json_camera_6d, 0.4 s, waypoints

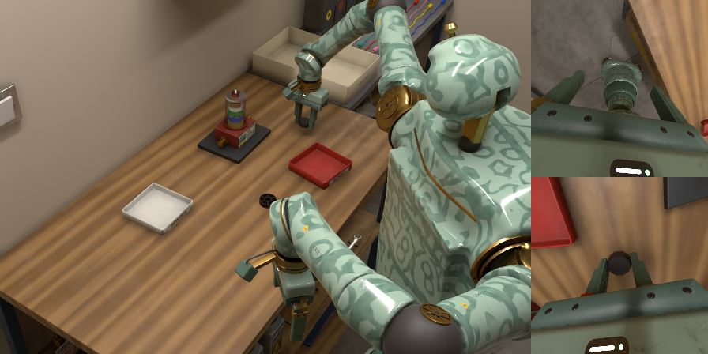R 116 -161 1861, -5 77 64, -83 -38 40, 35. L 39 226 1102, -4 76 64, -22 -64 74, 110. Base. Camera 1118, 4 -76 -64
{"right": {"position": [0.116, -0.161, 1.861], "rotation": [-0.551, 0.515, -0.657, -0.833, -0.384, 0.397], "gripper": 0.035}, "left": {"position": [0.039, 0.226, 1.102], "rotation": [-0.975, 0.109, -0.195, -0.219, -0.636, 0.740], "gripper": 0.110}, "base": [0.000, 0.000, 0.000]}

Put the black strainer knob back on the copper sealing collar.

{"right": {"position": [0.051, -0.228, 1.785], "rotation": [-0.134, 0.629, -0.766, -0.990, -0.124, 0.071], "gripper": 0.024}, "left": {"position": [0.039, 0.227, 1.102], "rotation": [-0.975, 0.109, -0.195, -0.219, -0.637, 0.739], "gripper": 0.110}, "base": [0.000, 0.000, 0.000]}
